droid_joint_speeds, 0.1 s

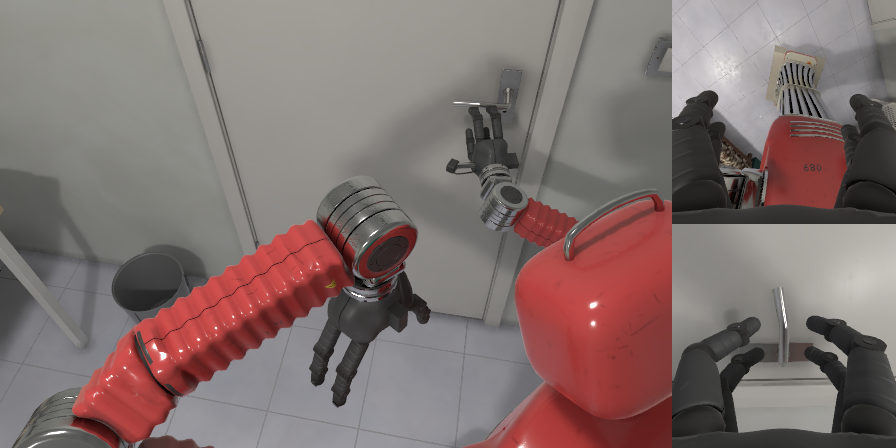R joints 23 35 -28 106 139 64 -106, 645 -394 1023, 87 -50 0, 0 0 100, 45, tips 18 -31 147, 18 30 146, -18 30 146, -18 -30 146. L joints 131 45 -77 130 -42 101 14, 246 156 1253, 0 0 -100, 21 -98 0, 126, tips 18 74 147, 18 -74 147, -18 -74 147, -18 74 147. Torso joints 464. Camera -46 340 1931, 55 -29 -78, -54 -84 -7

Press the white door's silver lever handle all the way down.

[0.28, -0.05, 0.00, -0.55, 0.04, -0.35, 0.12, 0.64, 0.000, 0.000, 0.000, 0.000, 0.000, 0.000, 0.000, 0.000, 0.000, 0.000, 0.000, 0.000, 0.00, 0.00, 0.00, 0.00, 0.00, 0.00, 0.00, 0.00, 0.000, 0.000, 0.000, 0.000, 0.000, 0.000, 0.000, 0.000, 0.000, 0.000, 0.000, 0.000, 0.000]
